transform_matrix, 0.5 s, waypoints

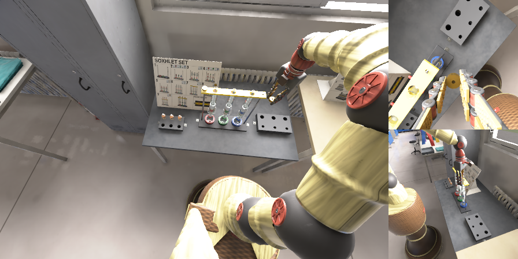R 580 -34 1126, 1 0 -100, -65 -76 0, 25. Base. Camera 33 209 1737, 40 12 -91, 29 -96 0
matrix: 0.764 -0.645 0.006 0.580 -0.645 -0.764 -0.001 -0.034 0.005 -0.003 -1.000 1.126; gripper: 0.025
base: 0.000 0.000 0.000

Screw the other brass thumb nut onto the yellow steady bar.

matrix: 0.940 -0.341 0.004 0.627 -0.341 -0.940 -0.002 0.003 0.004 0.001 -1.000 1.121; gripper: 0.015
